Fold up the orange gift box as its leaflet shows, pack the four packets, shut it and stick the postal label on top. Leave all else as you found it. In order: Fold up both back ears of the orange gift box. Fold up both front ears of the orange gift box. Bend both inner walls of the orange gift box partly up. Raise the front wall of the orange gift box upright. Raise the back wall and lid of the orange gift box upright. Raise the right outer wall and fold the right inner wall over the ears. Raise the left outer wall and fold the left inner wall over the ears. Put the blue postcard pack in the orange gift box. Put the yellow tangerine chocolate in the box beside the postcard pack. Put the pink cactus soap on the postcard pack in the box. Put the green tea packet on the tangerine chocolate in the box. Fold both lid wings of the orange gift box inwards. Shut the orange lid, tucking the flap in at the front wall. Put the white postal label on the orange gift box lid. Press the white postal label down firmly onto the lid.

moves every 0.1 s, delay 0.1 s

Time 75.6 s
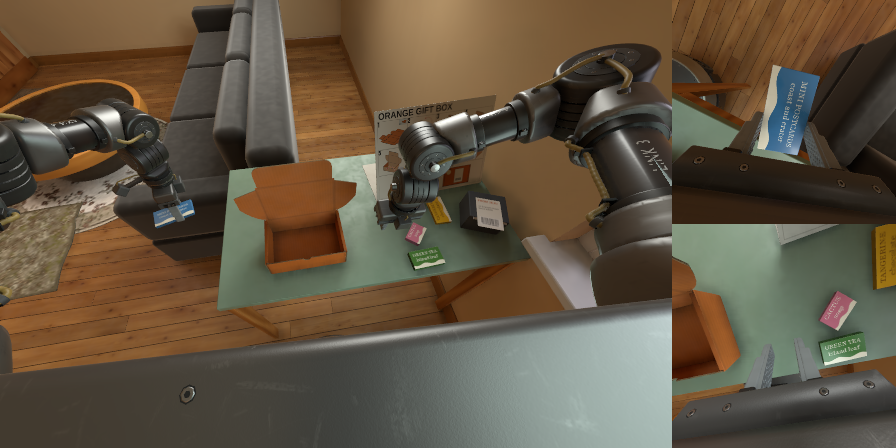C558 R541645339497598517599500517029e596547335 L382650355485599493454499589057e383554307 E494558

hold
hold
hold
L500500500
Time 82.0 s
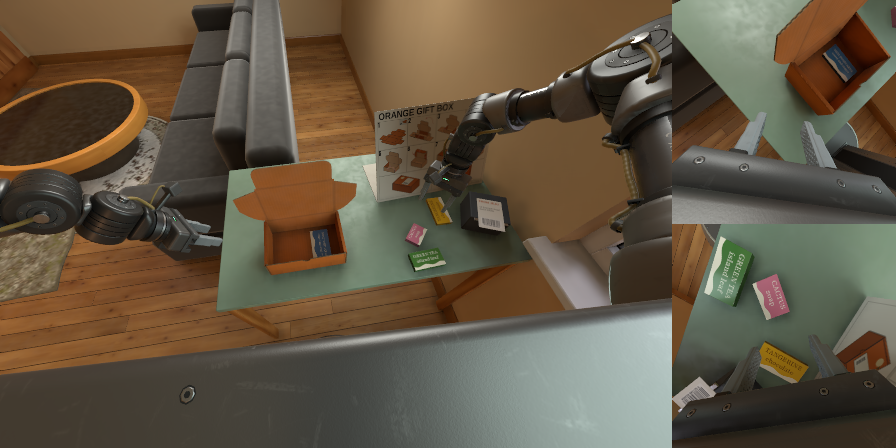C558 R578652363490599486421500562067e604538330 L423635325538587532573494432049e351550269 E494558

hold
R500500499 L501500499
hold
L500500499
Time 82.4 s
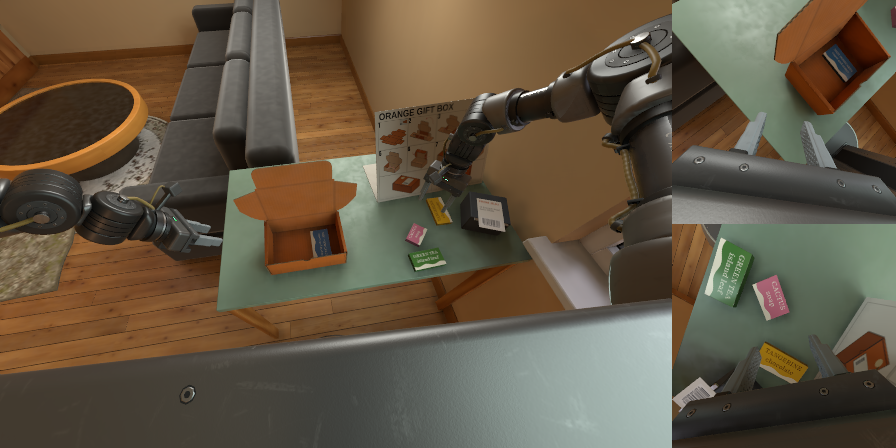C558 R578652363490599486421500562067e604538331 L423635325538587532573494432049e351550269 E494558

hold
hold
hold
R503500502500514500500e513509495 L501497505505510495491
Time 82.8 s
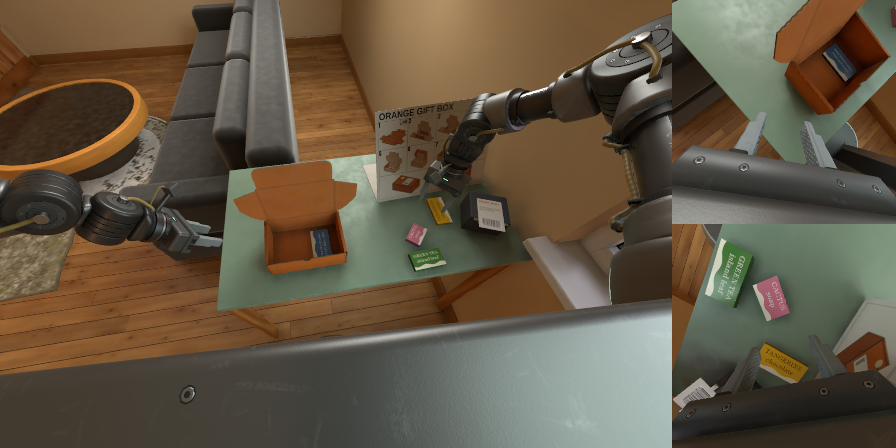C558 R578652363490599486421500562067e604538331 L423635325538587532573494432049e351550269 E494558

R505501504500528500500e527517490 L502494510510519490482
R508502504500536500500e529520487 L501493512514524488500
R507502504500537500503e526519487 L501493510514524488485
R508501505501537500500e525516486 L501494507510517492500
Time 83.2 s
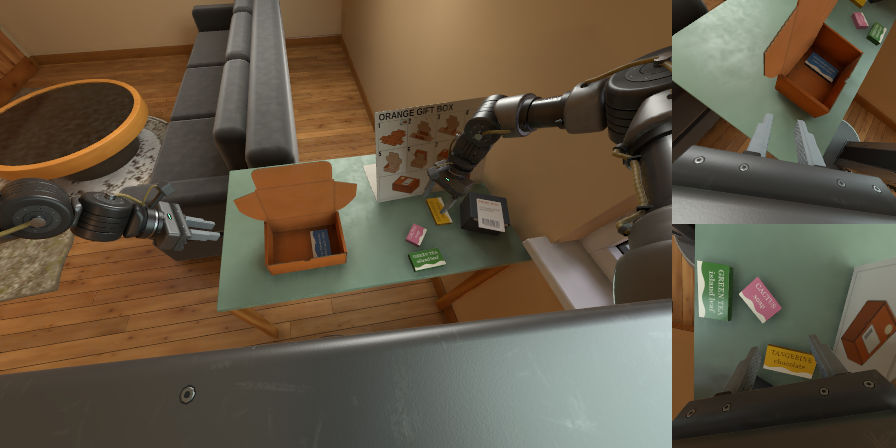C558 R580653364486599491449501586067e611544327 L424633329556577532553496415030e349552264 E494558

R508502505500536500500e521512487 L500497504505509496500
R508501505500536501500e517508489 L501499502502503498500e501499501
R508502505500536501500
R508500505501536500500
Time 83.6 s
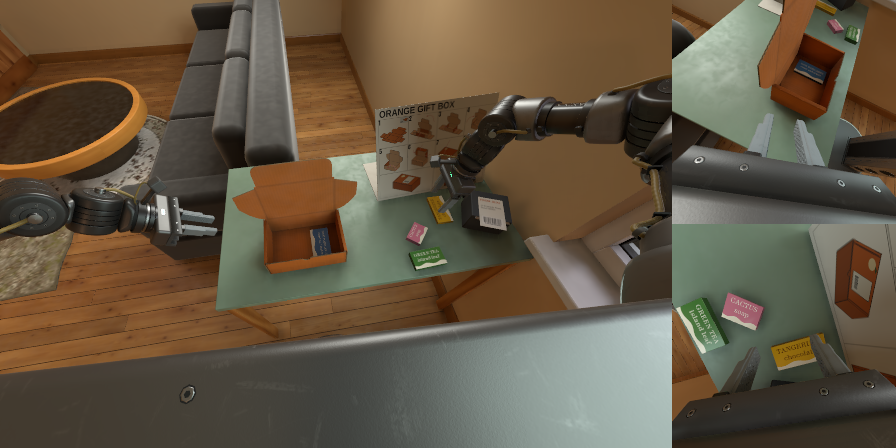C558 R583652366482598499498500600070e620549322 L424631330564571529542499409030e349554262 E494558

R508504503500536500500
R508501505500536500500
R508501505500536500503
R509501505500536500500
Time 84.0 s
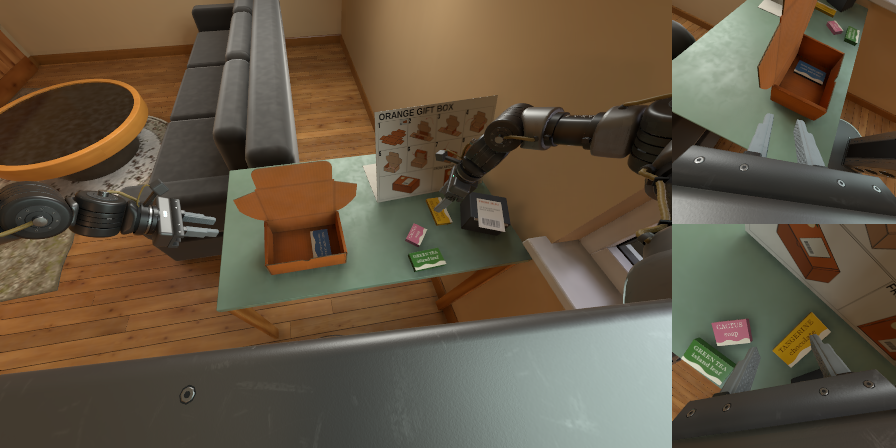C558 R587654369485598508547500588070e625552319 L424632330564571529542499409030e349553263 E494558

R509502504500536500500
R509502504500536500500
R509502504500536500500
R510501504500537500500
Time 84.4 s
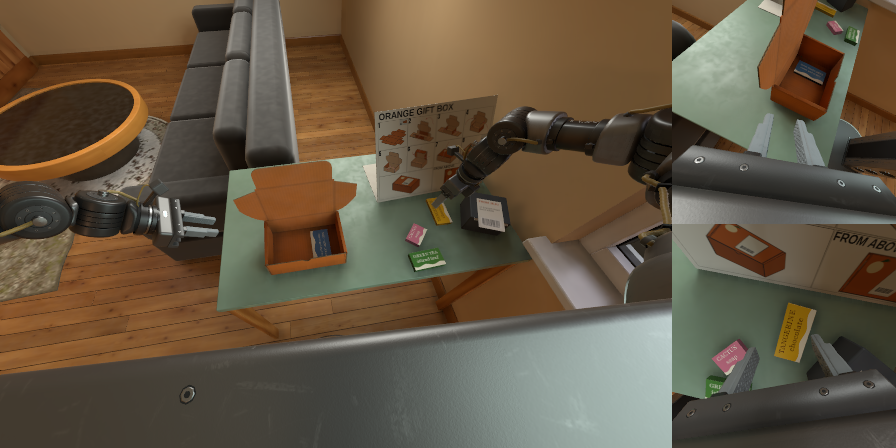C558 R590655370490598514584500554073e627555317 L424632330564571529542499409030e349553263 E494558

R509501504500535500500
R506501502500525500500e499501500
R503500501501513500500e499499501
R501500501
